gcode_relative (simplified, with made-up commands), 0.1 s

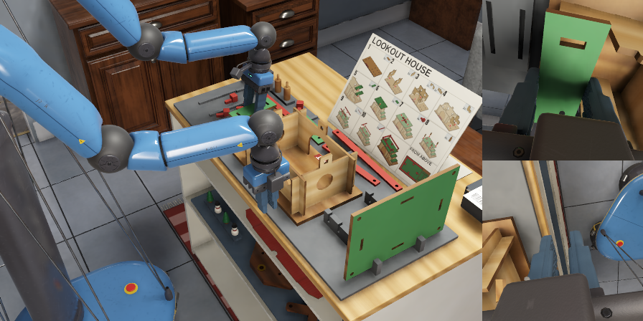R 571 -116 146, 0 0 -100, -84 -54 0, 17. L 532 321 118, -14 -10 -98, 56 -83 0, 47. Base. Camera 578 -1037 1063, -5 76 -65, 100 3 -5

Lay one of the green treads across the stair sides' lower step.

T2 G91 G1 X1.3 Y0.4 Z-7.6 A-0.1 B0.0 C-0.6 S36.9
